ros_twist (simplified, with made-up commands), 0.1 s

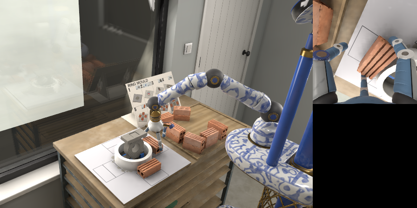R 511 337 74, 0 -17 -99, 0 99 -17, 116, tips 0 -54 147, 64 32 149, -65 33 149. Base. Camera -385 1295 984, 62 -64 -46, -69 -72 7

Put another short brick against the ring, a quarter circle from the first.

twist: {linear: {x: 0.032, y: -0.008, z: -0.033}, angular: {x: 0.04, y: -0.01, z: 0.00}}
gripper: {position: 0.101}
thumb: {thumb_x: 0.000, thumb_y: 0.000, thumb_z: 0.000}
index: {index_x: 0.000, index_y: 0.000, index_z: 0.000}
middle: {middle_x: 0.000, middle_y: 0.000, middle_z: 0.000}
cmd_vel: {linear: {x: 0.000, y: 0.000}, angular: {z: 0.00}}
